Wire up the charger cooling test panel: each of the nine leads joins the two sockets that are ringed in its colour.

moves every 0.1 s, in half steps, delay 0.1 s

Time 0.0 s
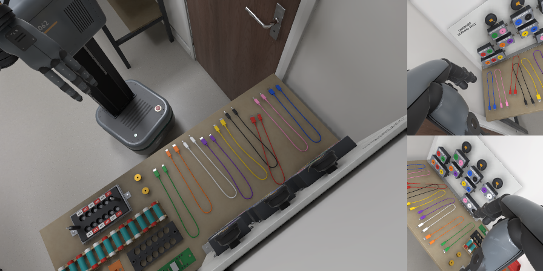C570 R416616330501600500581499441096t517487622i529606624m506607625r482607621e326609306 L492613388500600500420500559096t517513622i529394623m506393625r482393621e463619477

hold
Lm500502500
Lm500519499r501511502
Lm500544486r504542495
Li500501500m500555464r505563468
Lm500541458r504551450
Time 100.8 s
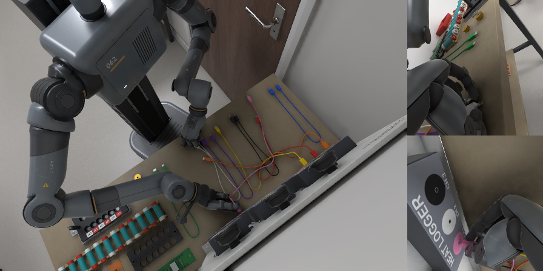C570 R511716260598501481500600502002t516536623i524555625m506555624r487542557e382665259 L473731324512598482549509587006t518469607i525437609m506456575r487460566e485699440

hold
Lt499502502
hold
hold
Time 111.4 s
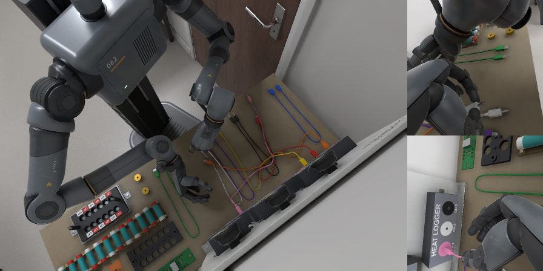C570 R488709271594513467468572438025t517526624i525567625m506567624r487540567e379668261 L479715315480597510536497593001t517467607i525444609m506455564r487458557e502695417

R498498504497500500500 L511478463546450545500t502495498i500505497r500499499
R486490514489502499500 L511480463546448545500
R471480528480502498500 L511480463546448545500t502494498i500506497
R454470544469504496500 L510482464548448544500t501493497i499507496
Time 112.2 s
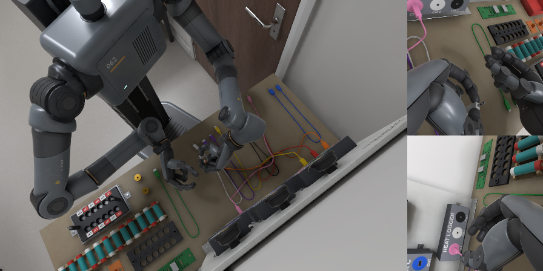C570 R475700282592500462467551420025t517526624i525567625m506567624r487540567e379674265 L481704299413546517483439577001t516467607i525444609m506455564r486457556e501692397

R486492511489502499500e493514511 L507486464523432487500
R495496504 L507486461524430481500e512492496
R498500501499500498500 L507486461524432481500e516484485
L507486461524430481500e518474468
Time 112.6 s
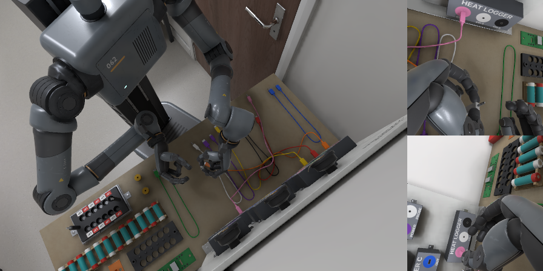C570 R471697286592494461467542416025t517526624i525567625m506567624r487540567e378677267 L483702290415550481448428546001t516467607i525444609m506455564r486457556e500693396

L505486458522428480500e524462456
R500500500 L503486459521434481500e533448446
L503488465519444485500e534440443
L504492476513458490500e526446456
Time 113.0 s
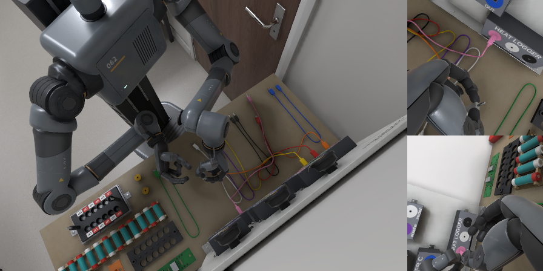C570 R471697286592494461467543416025t517526624i525567625m506567624r487540567e378677267 L485699280440566453426433501001t516467607i525444609m506455564r486457556e506685387

L503496488508476494500e517462474
L502498496503490498500e508480488
hold
hold
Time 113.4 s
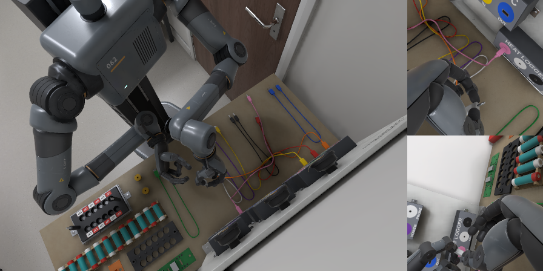C570 R471697286592494461467543416025t517526624i525567625m506567624r487540567e378677267 L486698276455572447424438481001t516467607i525444609m506455564r486457556e510676381

L500500500501500502500
L500500500
hold
hold
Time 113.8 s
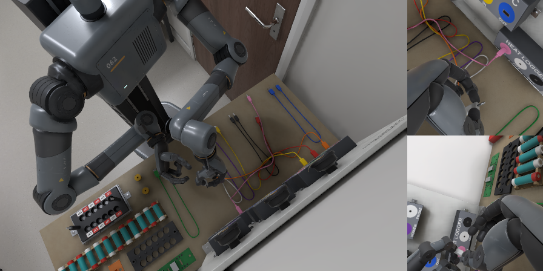C570 R471697286592494461467543416025t517526624i525567625m506567624r487540567e378677267 L486698276454572447424438480001t516467607i525444609m506455564r486457556e510676381

hold
hold
hold
hold
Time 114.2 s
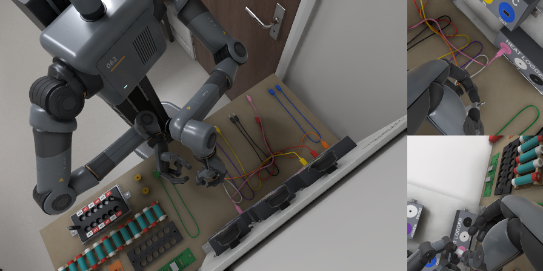C570 R471697286592494461467543416025t517526624i525567625m506567624r487540567e378677267 L486698276454572447424438481001t516467607i525444609m506455564r486457556e510676381

R505500496
R514502492500502500500
R526506485498504501500
R537508479497506500500
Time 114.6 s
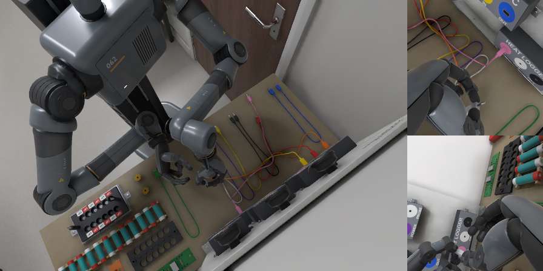C570 R473697285592494461467543416025t517526624i525567625m506567624r487540567e379677267 L486698276454572447424438481001t516467607i525444609m506455564r486457556e510676381

R541508478497506500500
R539508479498504501500
R532506485
R524504491
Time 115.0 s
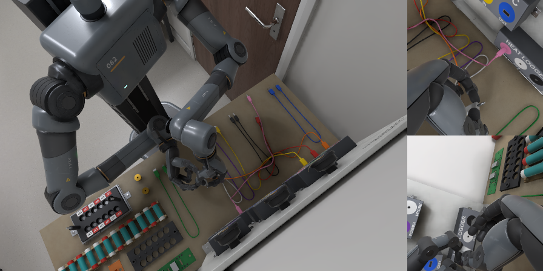C570 R481699281590493457463541416025t517526624i525567625m506567624r487540567e385680268 L486698276454572447424438480001t516467607i525444609m506455564r486457556e510676381

R515502496
R508500497
R504500499
hold
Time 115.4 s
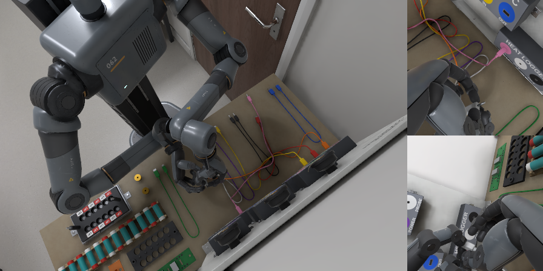C570 R485700279590493457463541417025t517526624i525567625m506567624r487540567e387681268 L486698276454572447424438481001t516467607i525444609m506455564r486457556e510676381

Lt503493498i500507496
hold
Rt499503500i500497500m500497500 Lt502493497
Rt500505500i500495500m500495500
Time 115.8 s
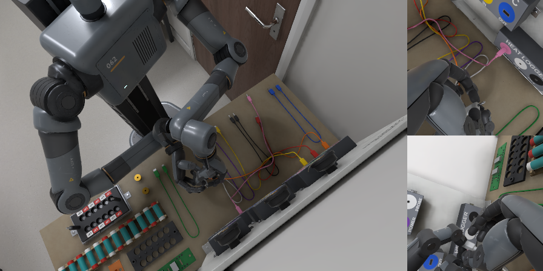C570 R485700279590493457463541417024t517527624i525567625m506567624r487540567e387681268 L486698276454572447424438481001t517467607i525444609m506455564r486457556e510676381

Rt500505500i500495500m500495500 Lt502495498i500506497
Rt500505500i499495500m500495500 Lt502496498i500505497
Rt500499500i499495500m500495500
Ri499495500m500495500
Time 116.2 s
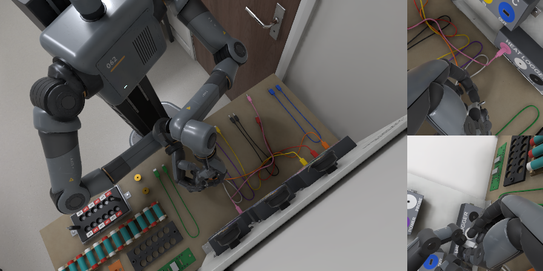C570 R485700279590493457463541417014t517531624i525562625m506562625r487540567e387681268 L486698276454572447424438481001t517467607i525444609m506455564r486457556e510676381

Rt500498500i499494500m500495500
Ri499494500m500495500
Ri499494500m500495500
Rt501507498i500496498m500498498
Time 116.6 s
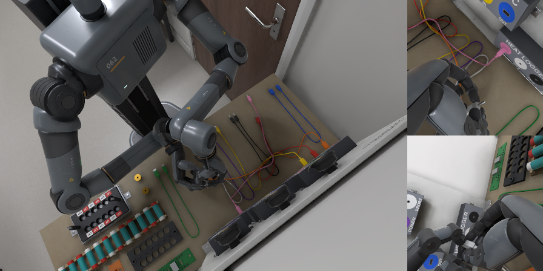C570 R485700279590494457463541417009t517530624i524556625m506556625r487540567e387681268 L486698276454572447424438481001t518467607i525444609m506455564r486457556e510676381

Rt502522493i499489495m500493495r500500497
Rt504534485i499483491m500488492
Rt505535483i498480490m500486492r500500497
Rt505534484i498479490m500485492r500500497
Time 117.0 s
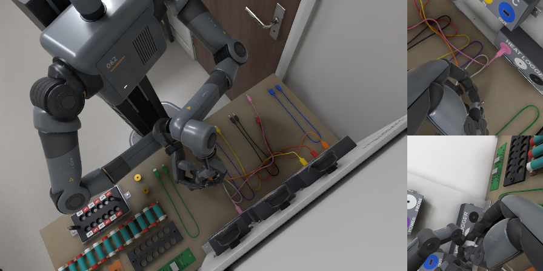C570 R485700279590494457463541417003t517534623i524555625m506552623r487541565e387681268 L486698276454572447424438481001t518467607i525444609m506455564r486457556e510676381

Rr500500497
Rm500485491r500500497
Ri498478489r500500497
hold
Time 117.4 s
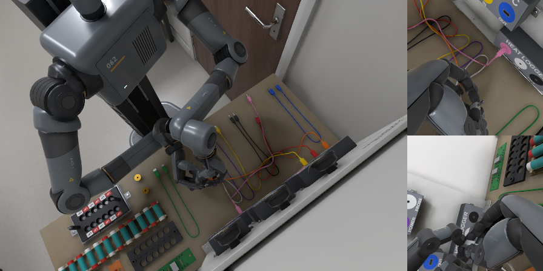C570 R485700279590494457463541417002t517535623i524555625m506552623r487541561e387681268 L486698276454572447424438481001t518468607i525444609m506455564r486457556e510676381

Rr500501497
hold
hold
Rt505532484r500501499 Lt500498499i500502499
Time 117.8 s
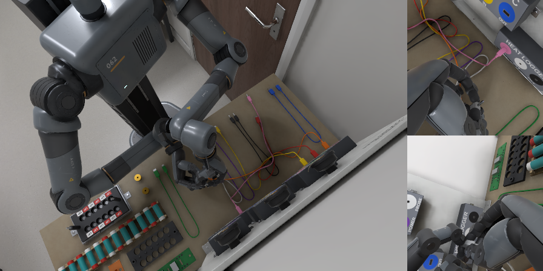C570 R485700279590494457463541417002t517535623i524555625m506552623r487541558e387681268 L486698276454572447424438481001t517468607i525444609m506455564r486457556e510676381

Lt501500500i500501500
Lt500501500i500499500
Rt504531485i498479491m500489495r500501499 Lt500502500i500498500
Rt503524490i499483493m500493497 Lt500502500i500497500
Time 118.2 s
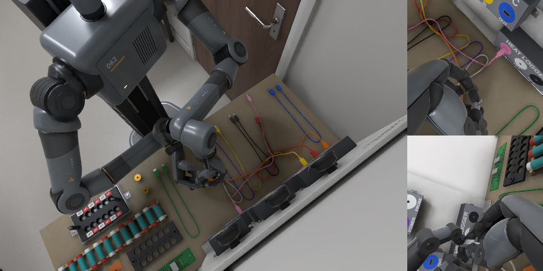C570 R485700279590494457463541417000t517537622i524555625m506548621r486542557e387681268 L486698276454572447424438481003t517469607i525443609m506455564r486457556e510676381

Lt500503500i500497500
Ri498482493m500492496 Lt500506500i501492500m500501504r500501504
Lt500504500m500500506r500503506
Lt500501500m500500506r500502507
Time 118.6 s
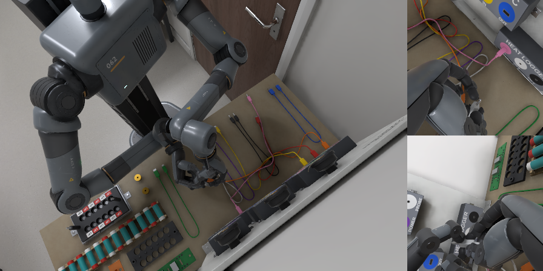C570 R485700279590493457463541417000t517537622i524555626m506548622r486543556e387681268 L486698276454572447424438481011t517474607i525437609m506456566r487458558e510676381

Li500498500m500500506r500501506
L501498502m500501505r500500504
L502496503m500501504r500500503
L506490508
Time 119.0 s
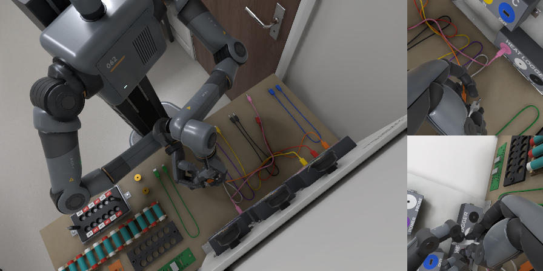C570 R485700279590493457463541417000t517536622i524555626m506548622r486543556e387681268 L486698276454572447424438481012t517473607i526434609m506456573r487460565e510676381

L514478517m500500501
L516472520
L515474519
L510484513
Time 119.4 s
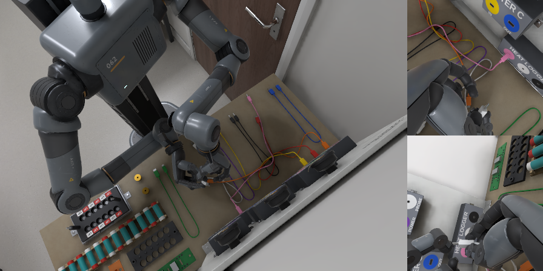C570 R485700279590493457463541417000t517536622i524555626m506548622r486543556e387681268 L489694280454572447424438481012t517473607i526434609m506456575r487460566e511676383

hold
hold
hold
Re492510509
Re474528528
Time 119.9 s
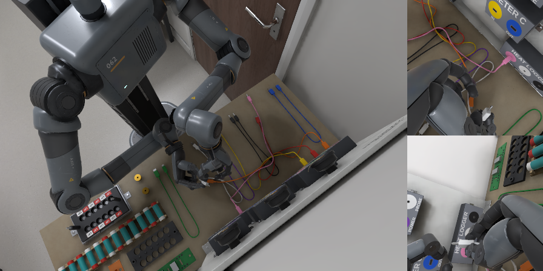C570 R485700279590494457463541417000t517536622i524555626m506548622r486543556e387681268 L490692281454572447424438481012t517473607i526434609m506456575r487460566e512676384

Re461538544
Rt504527489i498481492m500491496e457540552
Rt504530486i498479491m500489494e461540557
R500500503t505534484i498477490m500488493e462538561
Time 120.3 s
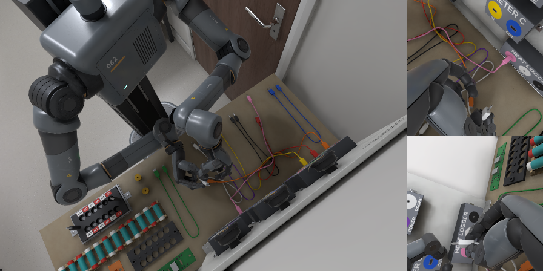C570 R485700279590494457463541417000t517536623i524555626m506548622r486543556e380688276 L490692281454572447424438481012t517473607i526434609m506456575r487460566e512676384

Rt504528488i498480492m500490495e464536567
Rt504526489i498481492m500491495e470530562
hold
hold
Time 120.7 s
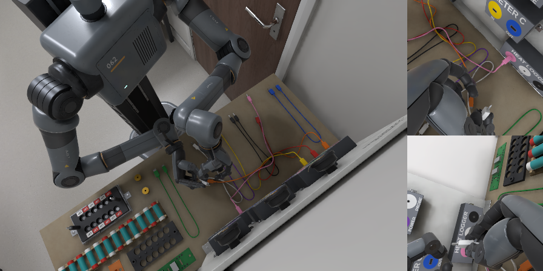C570 R485700279590494457463541417000t516536623i524555626m506548622r486543556e373696289 L490692281454572447424438481012t517473607i526434609m506456575r487460566e512676383

R502500499
hold
hold
Le490510497
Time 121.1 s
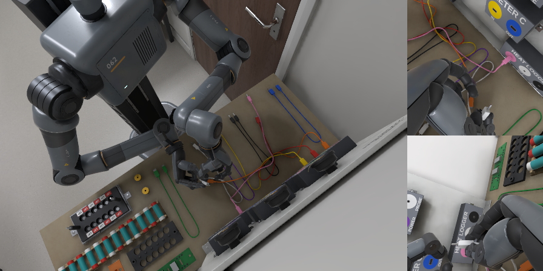C570 R485700279590494457463541417000t516536623i524554626m506548622r486543556e372696290 L490692281454572447424438481012t517473607i526434609m506456575r487460566e512676383

Le464534493
L499500498e440552486
Le428554483
L497500500e425546483
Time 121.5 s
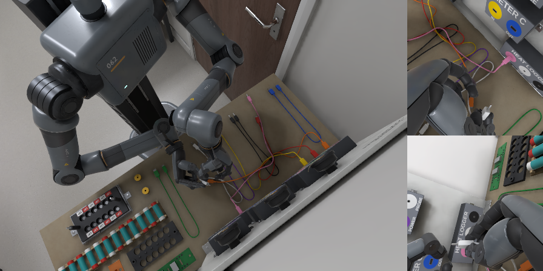C570 R485700279590494457463541417000t516536623i524554626m506548622r486543556e372696290 L490692281454572447424437481012t517473607i526434609m506456575r487460566e505682382

Le424538481
Le423532480
Le446520487
hold
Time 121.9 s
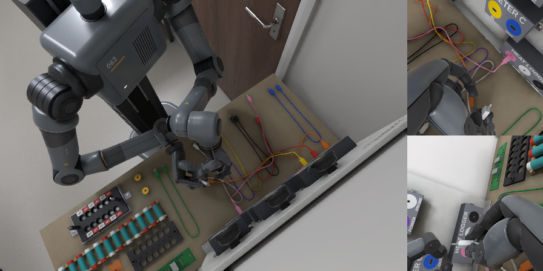C570 R485700279590494457463541417000t516536623i524554626m506548622r486543556e372696290 L490692281454572447425437481012t517473607i526434609m506456575r487460566e489691378

hold
hold
R498506497510498497500 L508504517496500495500e515508522
R497514492525498493500 L520512538494502492500e520520548
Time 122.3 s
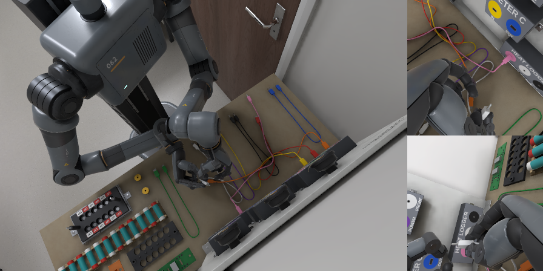C570 R485700279590494457463541417000t516536623i524554626m506548622r486543556e372696290 L490692281454572447424437480012t517473607i526434609m506456575r487460566e486692377

R493526488547496488500 L536524568489502486500e519534585
R495534484566492483500e453482509 L549532594484500482500e513542620
R500538477575490482500t504529488i498480492m500490495e451478503 L557536608481502479500
R508536471576490480500t505532485i498478490m500488493 L557538611483502478500
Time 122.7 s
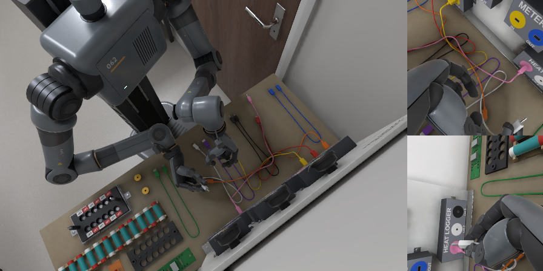C570 R484705276591500459471569434000t516536623i524554626m506548622r486543556e366694291 L498697294461571441418444485012t517473607i526434609m506456575r487460566e490698395

R523534461575490482500t505535482i498475489m500486492 L551540613489498476500
R536530456570492483500t506537481i498475488m500485491 L543538612499494476500
R544526452564492485500 L528536610517484474500e484490602
R541522452556492487500 L514534611532476472500e493486569
